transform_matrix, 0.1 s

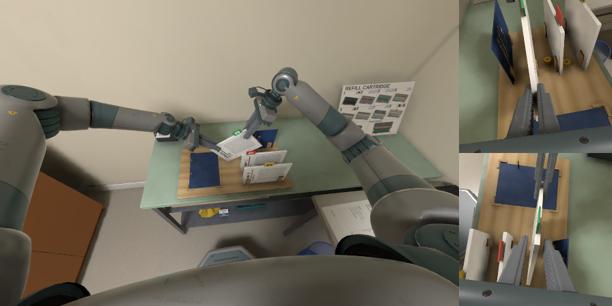R 605 -152 228, 6 39 -92, 100 -8 3, 26. L 619 -23 135, -4 -76 -65, -100 8 -3, 7. Base. Head -8 53. Camera 130 -11 737, 59 -8 -80, -14 -99 0
right matrix: 0.058 0.997 0.059 0.605 0.916 -0.076 0.393 -0.152 0.396 0.031 -0.918 0.228; gripper: 0.026
left matrix: -0.074 -0.997 -0.038 0.619 -0.649 0.077 -0.757 -0.023 0.757 -0.032 -0.653 0.135; gripper: 0.007
base: 0.000 0.000 0.000
head: -0.139 0.923

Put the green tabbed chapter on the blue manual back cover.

right matrix: 0.057 0.997 0.060 0.606 0.916 -0.076 0.393 -0.149 0.396 0.033 -0.918 0.221
left matrix: -0.076 -0.997 -0.035 0.619 -0.649 0.076 -0.757 -0.023 0.757 -0.034 -0.653 0.135; gripper: 0.000
